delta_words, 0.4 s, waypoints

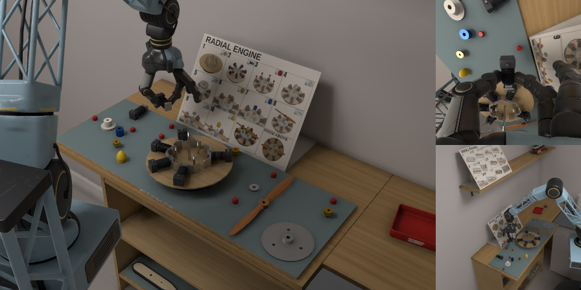R -152 800 1332, 0 100 0, 90 0 44, 21, tips 0 -24 175, 30 95 176, 0 21 178, -30 95 176. Base. Camera 1844, 1 59 81, 100 -1 0

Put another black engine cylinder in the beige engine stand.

R right 79 up 20 near 71 cw 42 close 15t500512496i500501500m500481493r500500500 B500500500
